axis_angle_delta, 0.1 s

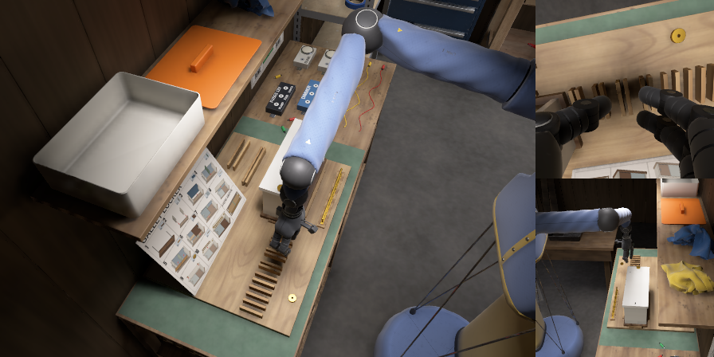R 739 0 172, 2 1 -100, 40 92 2, 29, tips 0 -27 176, 15 25 178, -15 25 178. Base. Camera 660 635 1332, 14 -59 -79, -98 -21 -1

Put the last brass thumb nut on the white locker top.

position: -0.9 2.7 -1.9; rotation: -0.02 -0.11 0.99 9.6; thumb: 0.0 0.0 0.0; index: 0.0 -0.1 -0.1; middle: 0.0 0.0 0.0
base: 0.0 0.0 0.0
